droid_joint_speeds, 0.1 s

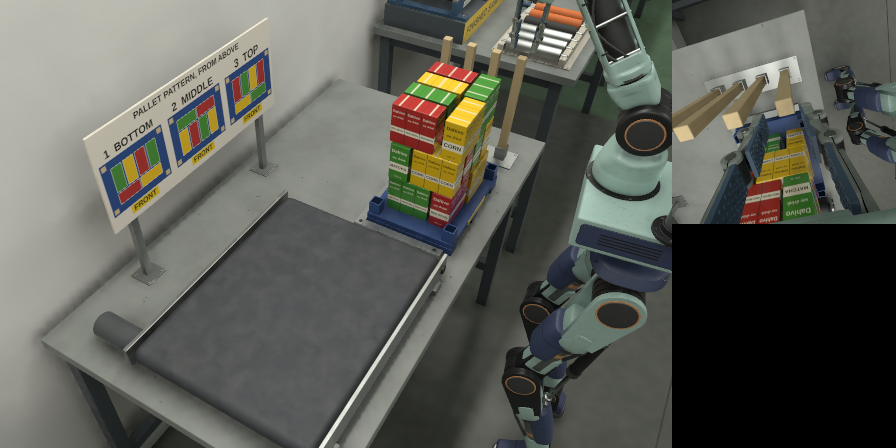R joints -2 34 -72 99 34 72 19, 328 -358 305, 1 0 -100, -99 12 -1, 40. Torso joints 424. Base. Camera 174 1191 1065, 29 -66 -69, -91 -41 0

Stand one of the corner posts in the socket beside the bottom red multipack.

[0.07, 0.05, 0.08, 0.07, 0.06, -0.11, -0.06, 0.71, -0.001, 0.000, 0.000, 0.00]
